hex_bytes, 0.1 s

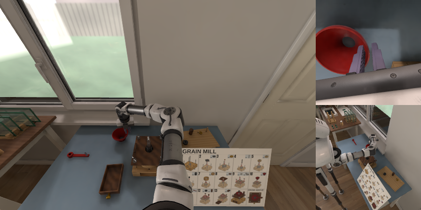R -224 651 541, 0 100 0, 97 0 23, 15. Base. Camera 725, 0 60 80, 100 0 0

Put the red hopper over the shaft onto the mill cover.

800800800800800800FF8800800800
